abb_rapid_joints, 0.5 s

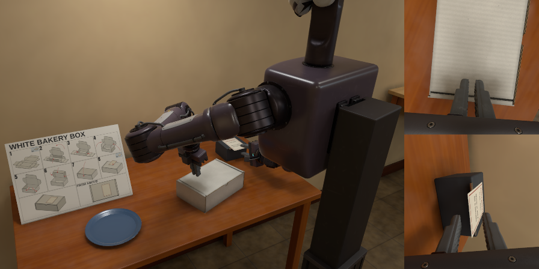R joints 40 44 -113 82 67 -41 -22, 541 -272 84, 95 -15 -26, 26 -4 97, 30. L joints 60 37 -77 95 -72 -18 60, 459 80 135, 4 -24 -97, -99 -17 0, 8. Torso joints 855. Base. Camera -447 799 876, 69 -57 -44, -63 -78 2
T_ROB_R: MoveAbsJ [40.4,43.8,-112.9,81.7,66.8,-41.1,-21.6], vmax, fine, tool0;
T_ROB_R: g_MoveTo 30.0;
T_ROB_L: MoveAbsJ [59.9,36.6,-77.5,95.4,-72.4,-18.0,60.2], vmax, fine, tool0;
T_ROB_L: g_MoveTo 8.4;
Set_torso [855.5];
Set_base [0.0,0.0,0.0];

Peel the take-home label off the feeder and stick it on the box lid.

T_ROB_R: MoveAbsJ [40.4,43.8,-112.9,81.8,66.8,-41.1,-21.6], vmax, fine, tool0;
T_ROB_L: MoveAbsJ [61.3,35.5,-76.9,92.1,-73.2,-16.4,58.5], vmax, fine, tool0;
T_ROB_L: g_MoveTo 0.0;
Set_base [0.1,-0.1,0.0];
